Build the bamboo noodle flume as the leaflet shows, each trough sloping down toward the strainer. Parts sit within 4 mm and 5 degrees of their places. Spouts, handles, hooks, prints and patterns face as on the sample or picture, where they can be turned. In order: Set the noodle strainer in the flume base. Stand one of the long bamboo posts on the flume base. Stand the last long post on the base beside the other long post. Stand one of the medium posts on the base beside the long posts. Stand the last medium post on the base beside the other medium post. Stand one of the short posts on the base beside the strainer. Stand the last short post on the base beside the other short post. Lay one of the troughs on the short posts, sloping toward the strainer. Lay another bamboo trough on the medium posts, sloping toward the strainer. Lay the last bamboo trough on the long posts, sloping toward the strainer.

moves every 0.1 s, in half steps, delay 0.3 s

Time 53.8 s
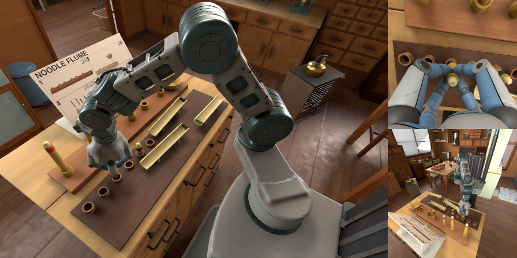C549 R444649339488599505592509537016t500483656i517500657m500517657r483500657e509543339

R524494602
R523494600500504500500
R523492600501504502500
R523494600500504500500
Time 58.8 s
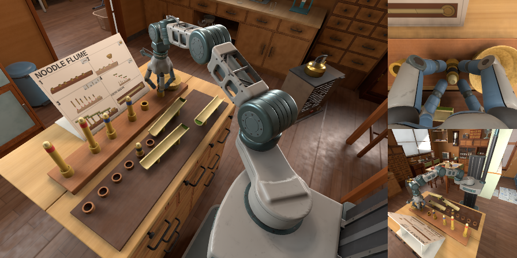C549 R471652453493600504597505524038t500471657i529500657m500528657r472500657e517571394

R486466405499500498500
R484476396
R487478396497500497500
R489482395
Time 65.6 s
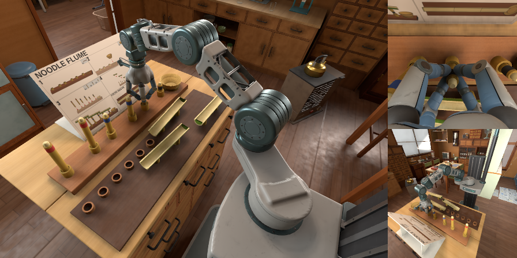C549 R455652427501600501597499524015t500483656i517500657m500518657r483500657e506566382

R502520499
hold
hold
R502510499t500509495i485500492m500485492r515500492
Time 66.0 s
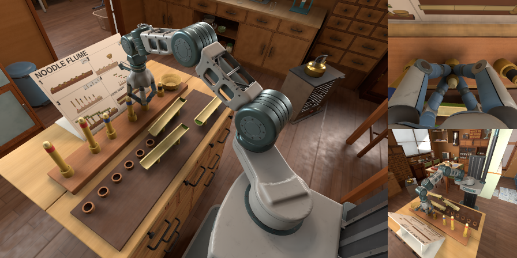C549 R455655427501600501597499524015t500483656i517500657m500517657r483500657e505567382

R502502499t500501500i499500500m500501500r499500500
R502500499t500498500i502500500m500502500r498500500
R502500499t500496500i504500500m500504500r496500500
R502498499t500490500i511500500m500509500r490500500
R500492500t500497500i503500499m500502500r497500500
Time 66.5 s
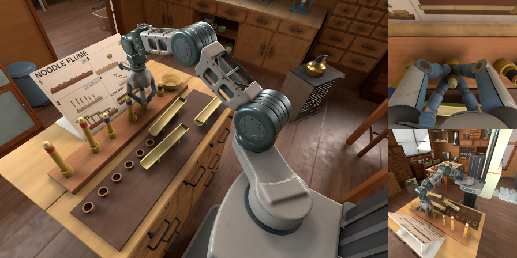C549 R455655427501600501597499524017t500483656i518500657m500519657r482500657e505567382

R500474500t500496501i505500500m500504500r495500500e507496499
R502456499499498498500t500498501m500502500r498500500
R504448499499484498500
R506452498497464497500
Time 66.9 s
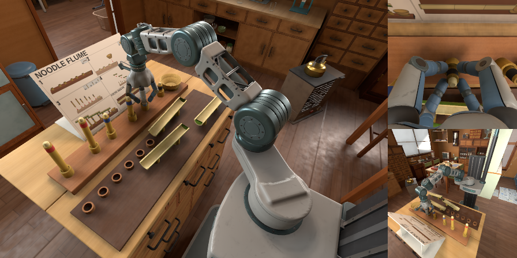C549 R455655427502600500597498524031t500475657i525500658m500525657r475500657e505566382

R511472494496446495500t500499500m500501500
R512492493493436495500
R514500491493432495500
R514502491493430495500
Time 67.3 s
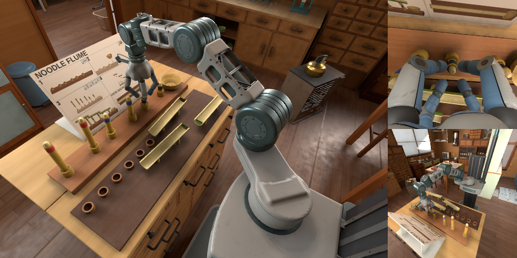C549 R456645427503600500593498537034t500473657i527500658m500527657r473500657e507563381

R516500492492430494500
R515500493491432495500
R512502493489432496500e500508500
R514502491489430496500e499508498
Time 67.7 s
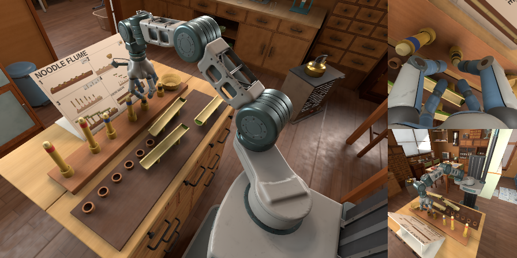C549 R459644425507600498564498577036t500473657i527500658m500527657r473500657e507563380

R515500493490430498500
R514500491489430496500
R515500493487432497500
R512502493486432499500
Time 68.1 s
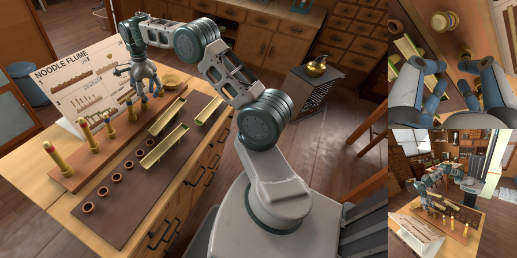C549 R462644423512599495517503598036t500473657i527500658m500527657r473500657e507564380

R515500493486430499500
R514502491485430497500
R514502491485432497500
R515502493485432497500
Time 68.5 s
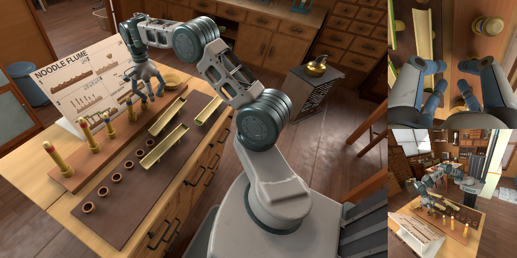C549 R466644422517598493460513591036t500473657i527500658m500527657r473500657e506562379

R515500490483432498500
R514500491482432500500
R514500491482432500500
R515502493482432500500
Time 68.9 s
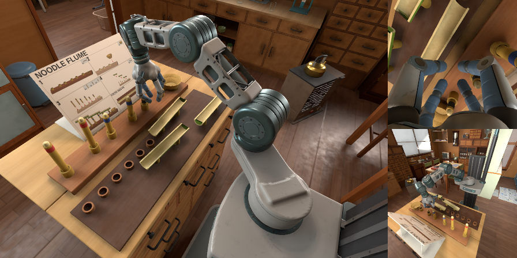C549 R469644420521597492425522563036t500473657i527500658m500527657r473500657e504561378

R514506491480434498500
R514508491482440500500
R509516492486454499500
R509522495492468499500
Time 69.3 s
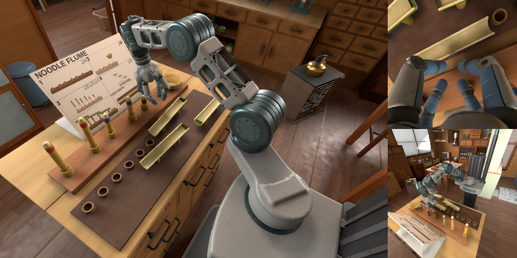C549 R472644418526596490405527515036t500473657i527500658m500527657r473500657e502560377

R503516497494484499500
R502506499
hold
hold
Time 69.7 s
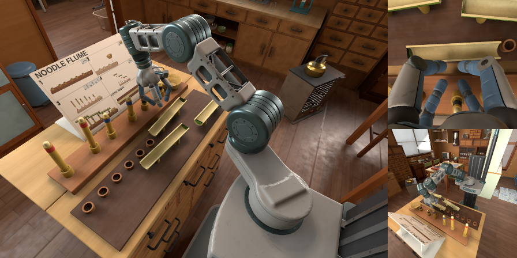C549 R474647417530595490406527478036t500473657i527500658m500527657r473500657e500561376

R506514495
R517530489
R520544486
R518546488
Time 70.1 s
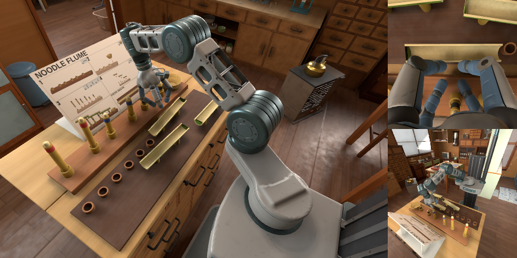C549 R474648417530595489407527476036t500473657i527500658m500527657r473500657e500561376

R511530491
hold
R500500500t500501500i498500500m500499500r501500500e495492497
R503510500t500505500i495500500m500495500r505500500e490494498
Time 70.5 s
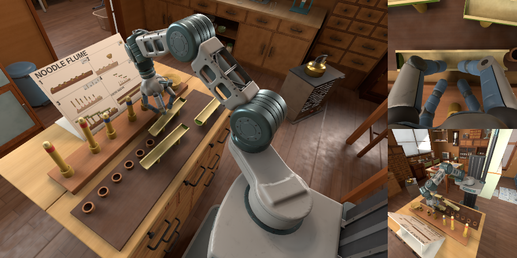C549 R478657414531595489407527476036t500473657i527500658m500527657r473500657e503561377

R505524496i495500500
R507522496t500505500i495500500m500495500r505500500
Rt500505500i494500500m500495500r505500500
Rt500505500i495500500m500495500r505500500
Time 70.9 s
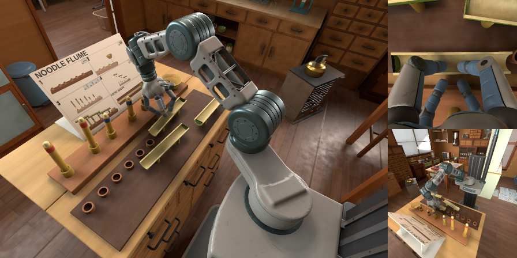C549 R478659414530595489407527476033t500474657i525500658m500526657r474500657e502560377

Rt500505500i494500500m500495500r505500500
Rt500505500i494500500m500495500r505500500
R500502500t500506500i494500500m500495500r505500500
Rt500506500i494500500m500495500r505500500
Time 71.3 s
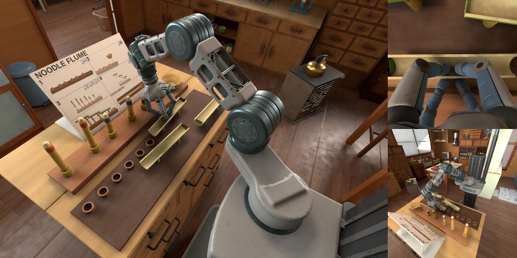C549 R479661413530595489407527476020t500481658i519500658m500520657r480500658e502561378

Rt500507499i498500499m500500499r501500500
Rt500508498m500500499r500500499
Rt500509498
R500490500t500507496i492500496m500492497r510500496
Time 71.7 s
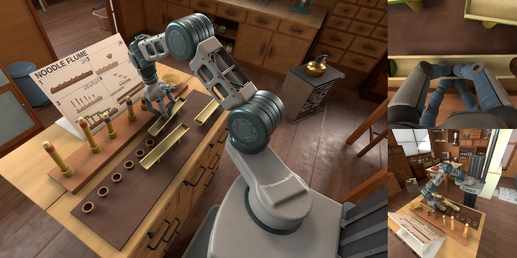C549 R479661413530595489407527476012t500485659i514500659m500516658r484500658e502560378

R500468500t500514491i480500489m500479489r523500488
R500440500t500520486i470500480m500470480r533500479
R500424500t500522486i469500478m500469479r533500478
R498418501501502502500m500471480
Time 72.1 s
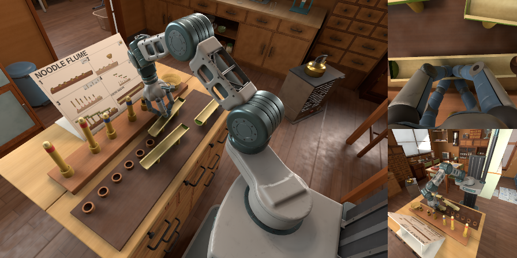C549 R479660413530595489407527476009t500489659i513500657m500517658r483500658e502560377

R498418501503508500500m500472481
R498420507507524502500i469500478
R495426512513544503500
R496438517517558504500
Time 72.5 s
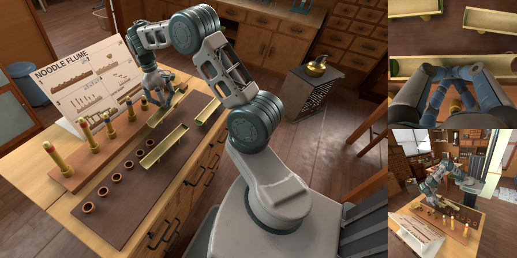C549 R479643414529595490406526477005t500489657i511500657m500513656r486500657e506552373

R494454518518566506500
R492464519519570508500e531484503
R492468519518570509500
R492468519515570509500
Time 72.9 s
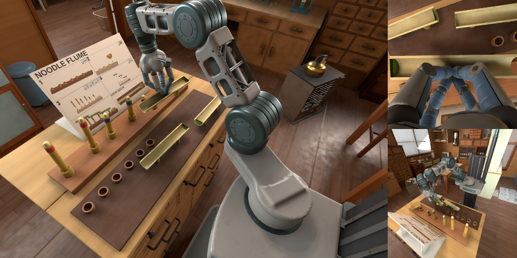C549 R478629416524597490403524507005t500489657i511500657m500513656r486500657e508548371

R491468518513572510500
R490468519512572511500
R491468520510572512500t500521487i469499478r531499479
R494468521507572512500i469499478r531499479
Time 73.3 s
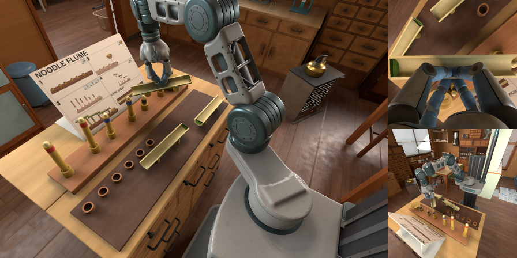C549 R476622420514599493419515557005t500489657i511500657m500513656r486500657e514544372

R492468519507572512500i469499478m501472482r531498479
R492468519505574512500i469498477m501472481r531498478
R492468519501574514500i469498477m501472481r531498478
R494470521500572516500i469498477m501472481r531498478
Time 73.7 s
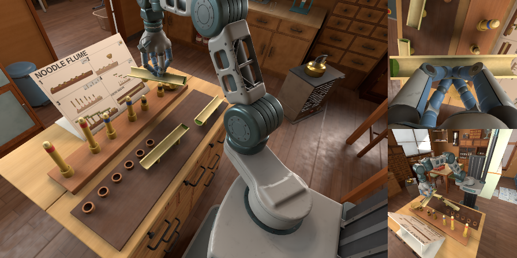C549 R474615424503600497460504591005t500489657i511500657m500513656r486500657e518541371

R492468519500572516500i469498477m501472481r531498478
R492468519497572515500i469498477m501472481r531498478
R492470519496572517500t500520487i468498477m501472481r531498478
R494470521493572516500i468498477m501472482r531498479
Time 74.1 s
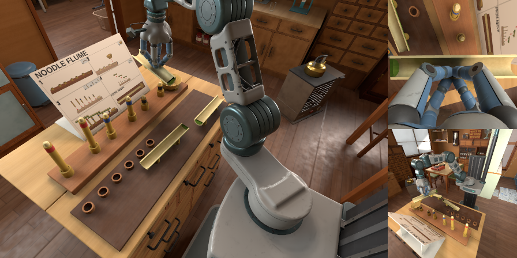C549 R472608429492600500513501599005t500489657i511500657m500513656r487500657e520540371

R492468519491572518500i468498477m501472482r531498479
R492474519490572519500i468498477m501472482r531497478
R492480519488570520500i468497477m501472482r531497479
R494500515488560517500i468497477m501472482r531497479
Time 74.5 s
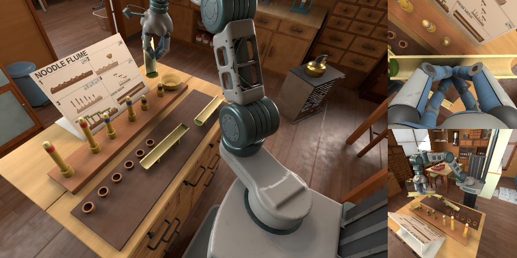C549 R470601433482598505561507579005t500489657i511500657m500513656r487500657e523541374

R495526512490548513500i468497477m501472482r531497479
R495546507495532509500i468497477m501472482r531497479
R498558504498514504500i468497476m502472481r531497478
R503564503500504500500i468497476m502473481r531497478
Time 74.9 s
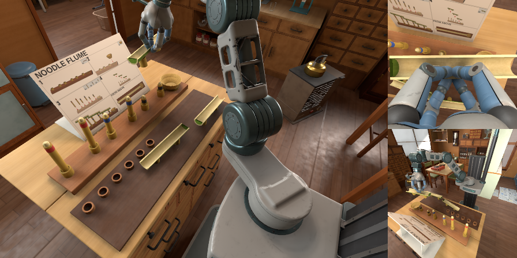C549 R468598438472596509591524535005t500489657i511500657m500513656r487500657e526541375

R500564500i468497477m502473482r531497479
R500562497i468497476m502473482r531497478
R502562499i468497476m502473482r531497478
R503564500i468497476m502473482r531497478
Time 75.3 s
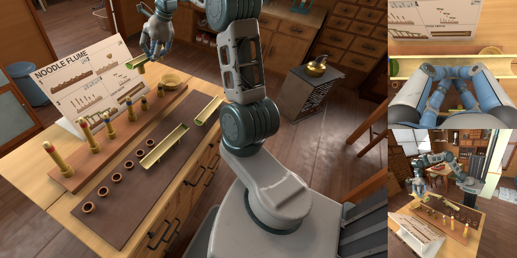C549 R467609439470595509593527524005t500489657i511500657m500513656r487500657e524540373

R500564500i468497476m502473482r531497478
R500558500t501520488i468497476m502473483r531497479
R500550500i468497476m502473483r531496479
R502534499t501520488i468497476m502473483r531496479
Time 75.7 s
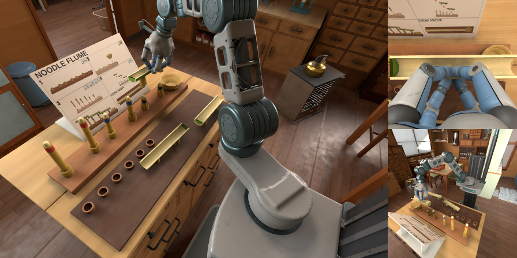C549 R468623438470595510593527525005t500489657i511500657m500513656r487500657e523541374

R499514498t501520488i468497476m502473483r531496479
Rt501520488i467496476m502473483r531496479
Rt501520488i467496476m502473483r531496479
Rt501520488i467496476m502473483r531496479
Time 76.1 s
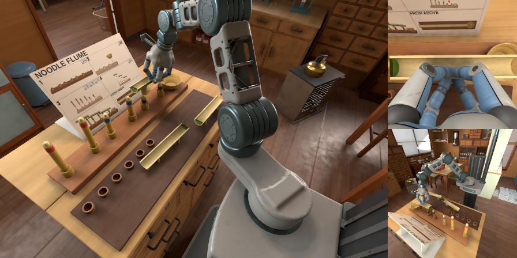C549 R467634438470595510593527525005t500489657i511500657m500513657r487500657e521543376

R502500499501502502500t501520488i467496476m502473483r531496479
R500504497502502506500t501520488i467496476m502474483r531496479
R499506496505502509500t501520488i467496476m502474483r531496479
R499506496506502511500t501520488i467496475m502474483r531496479
R499506496505502509500t501520488i467496475m502474483r531496479
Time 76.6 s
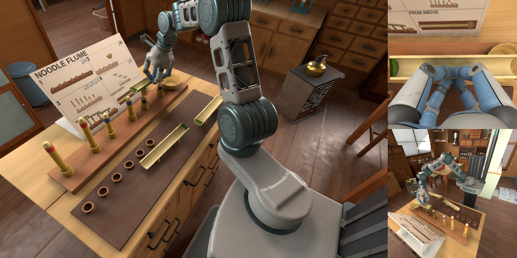C549 R467635438469595511593528524005t500489657i511500657m500513657r487500657e521543376

R500512497502500506500t501520488i467496475m502474483r531496479
R500516500501500504500t501520488i467496475m502474483r531496479
R500518500t501520488i467496475m502474483r531496479
R502518499t501520488i467496475m502474483r531496479
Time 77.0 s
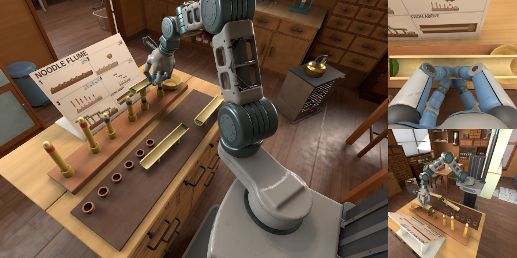C549 R467636437464592514592532524005t500489657i511500657m500513657r487500657e522541374

R502518499t501519488i467496475m502474483r531496479
R500516500t501519488i467496475m502474483r531496479
Rt501519488i467496475m502474483r530495479
R501510502t501519488i467496474m502474483r530495479
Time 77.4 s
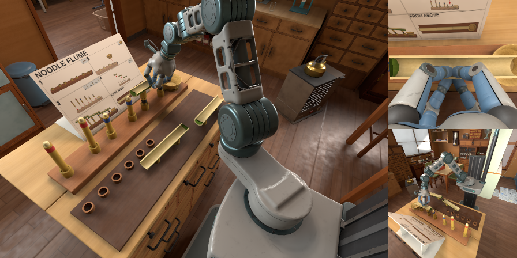C549 R467640437462591515591534524005t500489657i511500657m500513657r487500657e522542376

Rt501519488i467496474m502474483r530495479
Rt501518489i468497476m502476484r529497480
R501508502t500509495i484498490m501488493r515498492
R501504502t500499500i501500500m500501500r499500500
R501502502t500498500i502500500m500502500r498500500
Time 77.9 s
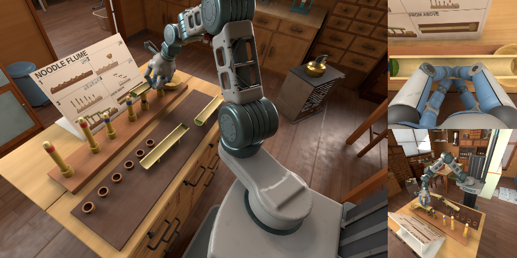C549 R467640437461591515591534525005t500489657i511500657m500513657r487500657e522542376

R501500502t500496500i504500500m500504500r496500500
R500500500t500488499i511500499m500512500r489500499
Rt500483499i516500499m500517500r484500499
R499498498t500488500i513500500m500511501r490500500
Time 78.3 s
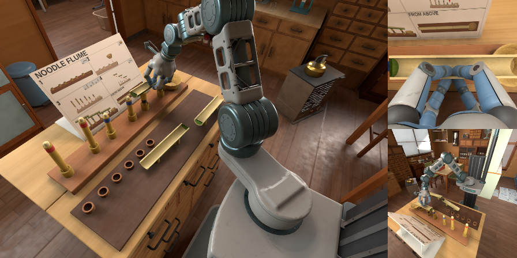C549 R467640437462591515591534524010t500487658i514500657m500515657r484500658e522542376

R497496500t500496501i506500501m500503501r497500501
R503484497i501500501
R509464495t500501500m500498500r501500500
R528456490i499500500
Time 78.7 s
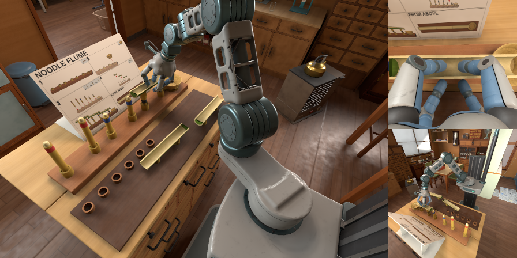C549 R467640437462591515591534524039t500471657i528500657m500529657r471500657e522542376

R551464484
R573484479
R589504476501500502500
R597516477e560478484
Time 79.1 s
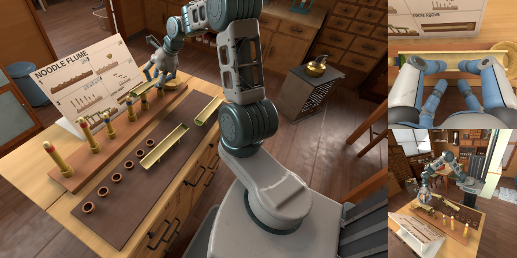C549 R473632435462591515591534524037t500472658i528500658m500528658r472500657e527538371

R597520477
R597520477500498503500
R596520475
R599520475501500502500
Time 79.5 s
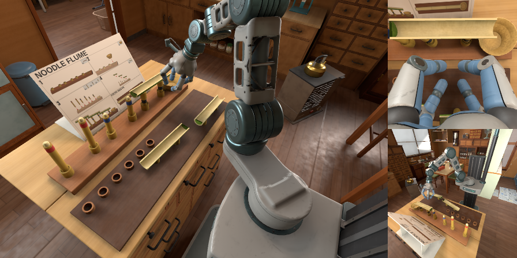C549 R490634431461591516591534524037t500472657i528500658m500528658r472500657e536534367

R599520478
R597520477500500500500
R597520477501500502500
R595522476
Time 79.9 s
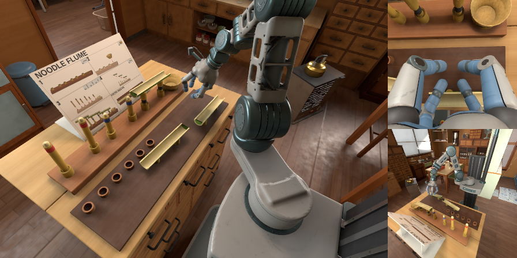C549 R512638425459590517590536525037t500472657i528500658m500528658r472500657e548531365

R592524479
R571526483500500500500
R547530487
R525524492500500500500
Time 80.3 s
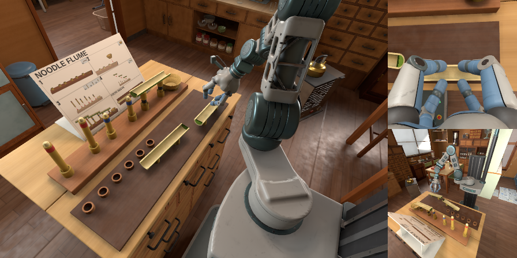C549 R533643421458589518590537526037t500472657i528500658m500528658r472500657e559530364

hold
hold
hold
R497502503
